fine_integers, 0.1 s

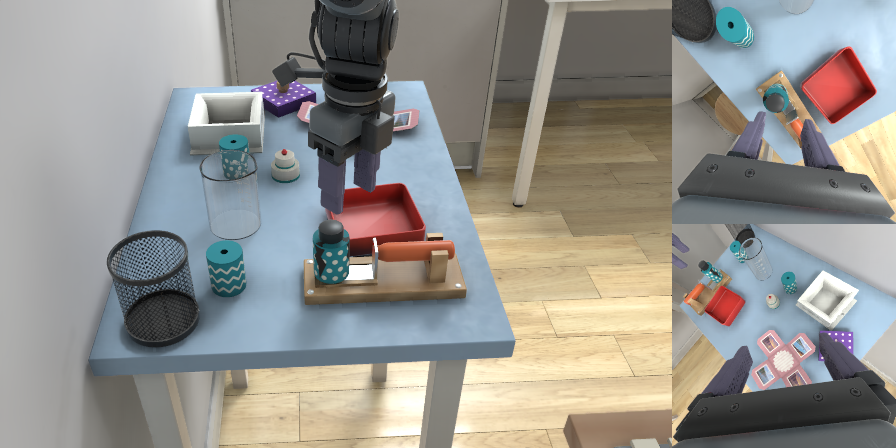R 427 -43 239, 30 51 -80, 77 -63 -12, 94. L 423 425 156, 4 -4 -100, -70 -72 0, 50. Base. Camera 467 1075 612, -3 -79 -62, -100 5 -1
42660,-4259,23874,-24459,-10997,-7178,9400,42271,42512,15553,28905,-11755,760,5045,0,0,0

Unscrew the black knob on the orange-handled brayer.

42641,-4268,23839,-24456,-10994,-7164,9400,44413,42843,15338,26542,-16755,188,5044,-2,4,0
